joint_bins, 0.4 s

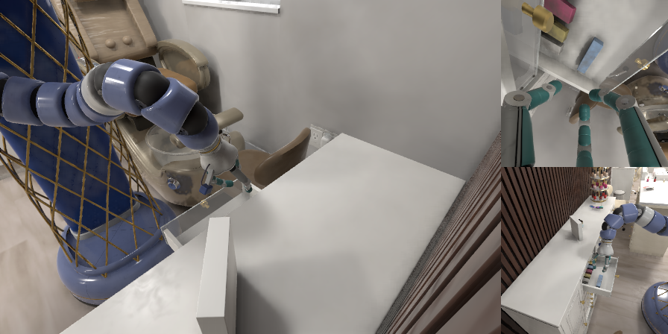R joints -6 10 -26 22 -26 -37 -161, 660 257 764, 0 41 -91, -100 0 0, 38, tips 0 -47 147, 15 8 146, -15 9 146. Torso joints 517. Camera 1078 -65 1217, -58 53 -62, 69 72 -4

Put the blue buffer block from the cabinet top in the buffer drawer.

128 128 128 128 128 128 128 69 128 128 128 128 128 128 128 128 128 128
